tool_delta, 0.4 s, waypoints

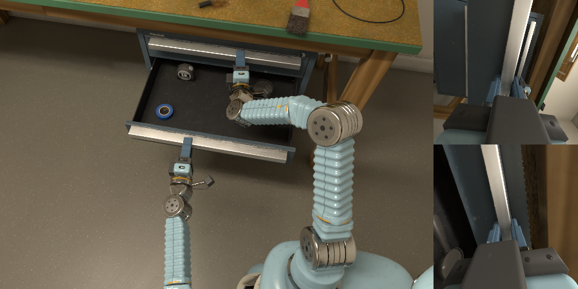R 71 869 800, 2 0 100, 0 -100 0, 24. L -102 975 530, 11 0 99, 0 -100 0, 24. Camera 1053, -1 88 47, 100 1 0

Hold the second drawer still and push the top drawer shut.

R500500500500500500531 L500500500500500500531
